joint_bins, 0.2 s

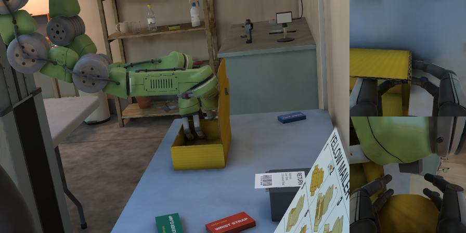R joints -16 9 41 34 82 -85 -65, 542 147 117, 3 84 -53, -5 53 84, 67, tips 18 -40 145, 18 43 145, -18 43 145, -18 -41 146. L joints -10 -13 33 77 35 -107 -45, 468 120 11, 14 -5 -99, -1 100 -5, 7, tips 19 12 128, 18 -11 128, -18 -11 129, -18 11 129. Torso joints 762. Base. Camera 766 -1411 594, -22 93 -30, 97 19 -13

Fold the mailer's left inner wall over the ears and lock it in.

128 128 128 128 128 128 128 198 128 128 128 128 128 128 128 128 128 128 128 128 128 128 128 128 128 128 128 18 128 130 129 128 126 128 128 125 129 128 130 129 128 128 128 128
